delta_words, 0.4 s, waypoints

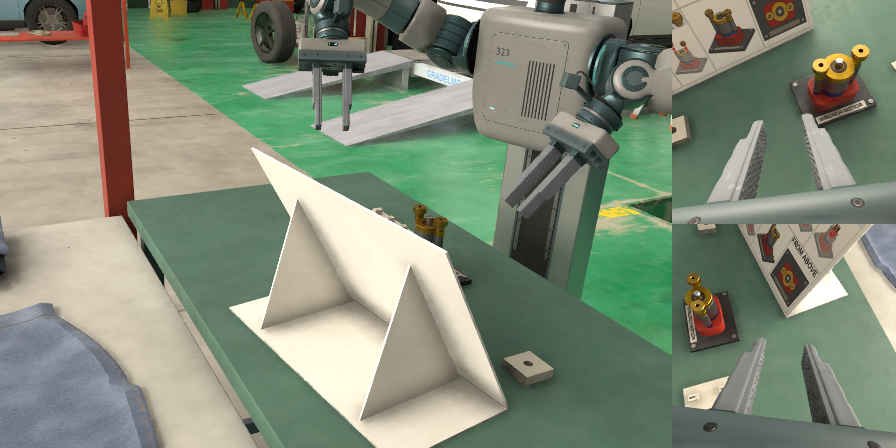R 8 323 1257, 4 76 -64, -100 0 -6, 40. L 324 396 1066, -62 77 -16, -25 0 97, 40. Camera 564, 2 39 92, 100 -5 0

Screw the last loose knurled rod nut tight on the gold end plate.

done
